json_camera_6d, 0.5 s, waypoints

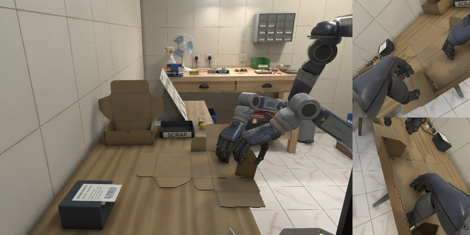R 226 155 1001, 0 94 33, -72 23 -66, 74, tips 15 3 125, 21 92 125, 4 92 125, -12 92 122, -27 93 108. L 236 137 814, -12 93 36, 99 15 -6, 42, tips 15 -18 124, 21 -75 125, 4 -75 125, -12 -76 122, -28 -77 110. Base. Camera 1289, -1 -95 -32
{"right": {"position": [0.226, 0.155, 1.001], "rotation": [0.695, 0.239, -0.678, -0.719, 0.225, -0.657], "gripper": 0.074, "thumb": [0.015, 0.003, 0.125], "index": [0.021, 0.092, 0.125], "middle": [0.004, 0.092, 0.125], "ring": [-0.012, 0.092, 0.122], "little": [-0.027, 0.093, 0.108]}, "left": {"position": [0.236, 0.137, 0.814], "rotation": [0.105, -0.350, 0.931, 0.987, 0.147, -0.056], "gripper": 0.042, "thumb": [0.015, -0.018, 0.124], "index": [0.021, -0.075, 0.125], "middle": [0.004, -0.075, 0.125], "ring": [-0.012, -0.076, 0.122], "little": [-0.028, -0.077, 0.110]}, "base": [0.000, 0.000, 0.000]}

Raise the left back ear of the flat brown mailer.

{"right": {"position": [0.231, 0.171, 1.006], "rotation": [0.700, 0.222, -0.679, -0.713, 0.261, -0.651], "gripper": 0.084, "thumb": [0.018, -0.001, 0.124], "index": [0.021, 0.092, 0.125], "middle": [0.004, 0.103, 0.127], "ring": [-0.012, 0.091, 0.122], "little": [-0.027, 0.093, 0.108]}, "left": {"position": [0.163, 0.156, 0.799], "rotation": [0.556, -0.326, 0.764, 0.803, 0.447, -0.394], "gripper": 0.042, "thumb": [0.015, -0.019, 0.124], "index": [0.021, -0.075, 0.125], "middle": [0.004, -0.074, 0.125], "ring": [-0.012, -0.076, 0.122], "little": [-0.027, -0.077, 0.110]}, "base": [0.000, 0.000, 0.000]}
